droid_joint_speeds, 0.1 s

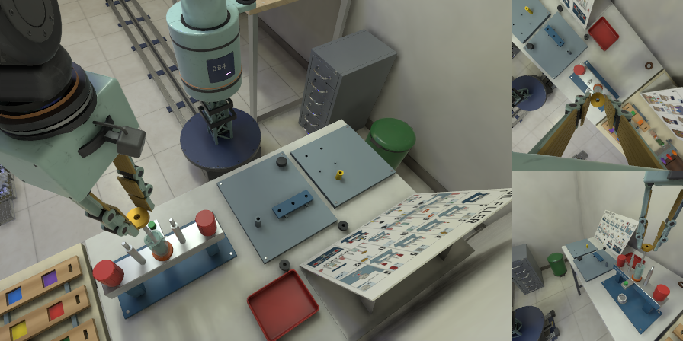R joints 31 43 64 0 73 -71, 839 -479 319, 0 0 -100, 64 -77 0, 37. Torso joints 153. Base. Camera 1126 -412 764, -48 28 -83, 50 86 0

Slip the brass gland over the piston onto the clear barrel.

[0.00, 0.01, 0.01, 0.00, -0.02, 0.00, 0.82, 0.000, 0.000, 0.000, 0.00]
